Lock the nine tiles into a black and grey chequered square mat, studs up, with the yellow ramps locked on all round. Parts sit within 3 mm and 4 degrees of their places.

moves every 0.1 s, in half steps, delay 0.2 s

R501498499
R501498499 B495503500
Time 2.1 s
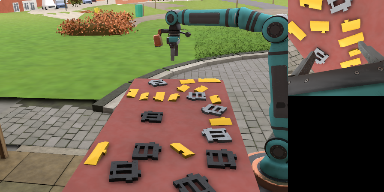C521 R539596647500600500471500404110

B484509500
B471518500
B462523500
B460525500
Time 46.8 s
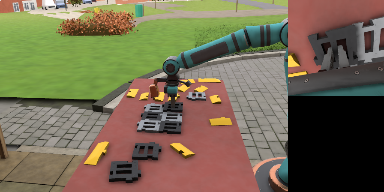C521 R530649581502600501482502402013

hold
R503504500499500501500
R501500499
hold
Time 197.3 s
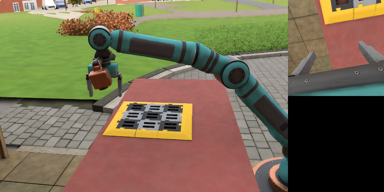C521 R453599507500600500599500489110

hold
hold
hold
hold
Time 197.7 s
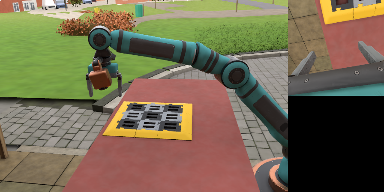C521 R453599507500600500599500489110

done
